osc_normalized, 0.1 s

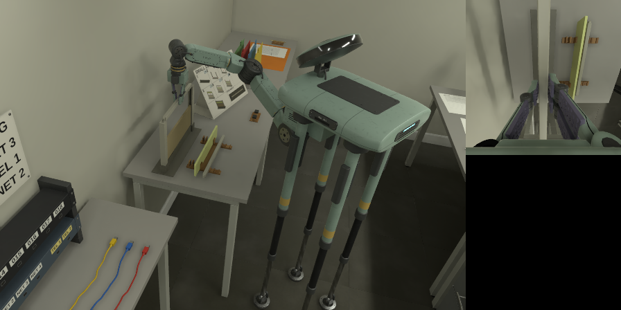R 706 288 294, 0 -1 -100, -83 -56 0, 15. Base. Camera -634 1243 1188, 57 -57 -59, -67 -74 8

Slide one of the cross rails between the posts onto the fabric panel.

[0.001, -0.002, -0.055, 0.000, 0.000, 0.000, 0.87, 0.000, 0.000, 0.000]
